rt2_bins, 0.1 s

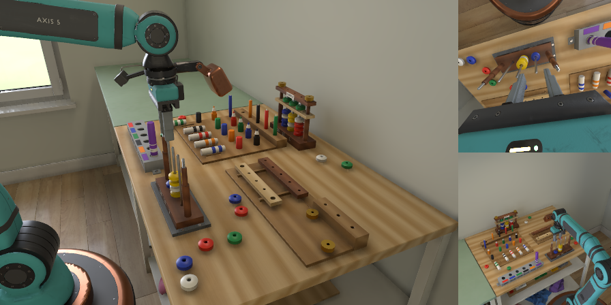R 421 -140 942, 0 0 -100, 21 98 0, 38. Base. Camera 135 -838 1258, 49 74 -45, 83 -56 -1

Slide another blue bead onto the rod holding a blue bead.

0 118 117 132 128 128 106 168 128 128 128
